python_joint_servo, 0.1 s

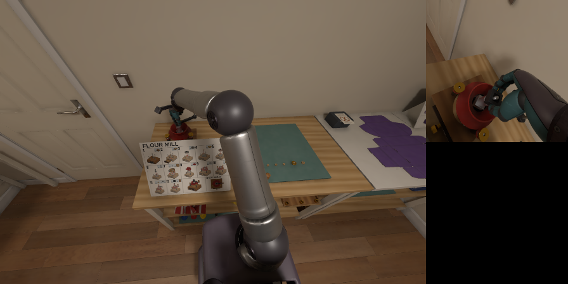R joints -24 39 4 73 -3 32 -2, 644 303 221, 0 -4 -100, 87 50 -2, 28, tips 15 24 124, 23 68 125, 6 68 125, -10 43 56, -22 41 51. Torso joints 727. Base. Camera 20 149 759, 65 -5 -76, -8 -100 0
arm.servo_j([-0.417, 0.687, 0.063, 1.266, -0.057, 0.562, -0.041])
arm.gripper.move(0.028)
arm.move_thumb(0.015, 0.024, 0.124)
arm.move_index(0.023, 0.068, 0.125)
arm.move_middle(0.006, 0.068, 0.125)
arm.move_ring(-0.010, 0.043, 0.056)
arm.move_little(-0.022, 0.041, 0.051)
torso.move(0.727)
base.move(0.000, 0.000, 0.000)

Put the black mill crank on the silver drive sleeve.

arm.servo_j([-0.444, 0.683, 0.035, 1.302, -0.082, 0.506, -0.018])
arm.gripper.move(0.014)
arm.move_thumb(0.016, 0.051, 0.116)
arm.move_index(0.022, 0.055, 0.122)
arm.move_middle(0.006, 0.053, 0.119)
arm.move_little(-0.021, 0.041, 0.051)
